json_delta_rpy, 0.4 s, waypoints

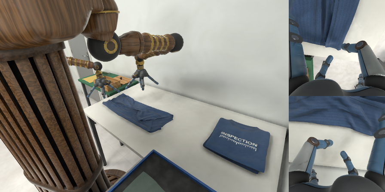R 709 -142 149, 0 0 -100, 88 48 0, 43, tips 0 -31 179, 146 0 158, 0 31 179, -145 0 159. L 595 210 93, -3 -2 -100, -86 -51 4, 46, tips 0 32 179, 143 0 160, 0 -33 179, -146 0 157. Base. Camera -422 -579 694, 83 31 -47, 31 -95 -8

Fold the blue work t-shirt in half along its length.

{"right": {"position": {"x": 0.0, "y": 0.2, "z": 0.0}, "thumb": {"thumb_x": 0.0, "thumb_y": -0.1, "thumb_z": 0.0}, "index": {"index_x": 0.5, "index_y": 0.0, "index_z": 0.0}, "middle": {"middle_x": 0.0, "middle_y": 0.1, "middle_z": 0.0}, "ring": {"ring_x": -2.0, "ring_y": 0.0, "ring_z": -1.7}}, "left": {"position": {"x": 6.0, "y": 4.6, "z": -26.3}, "rotation": {"roll": -0.8, "pitch": 1.3, "yaw": 3.7}, "grip": 0.18, "thumb": {"thumb_x": 0.0, "thumb_y": -1.9, "thumb_z": -0.3}, "index": {"index_x": 2.5, "index_y": 0.0, "index_z": -2.6}, "middle": {"middle_x": 0.0, "middle_y": 2.7, "middle_z": -0.5}, "ring": {"ring_x": 0.7, "ring_y": 0.0, "ring_z": 0.0}}}
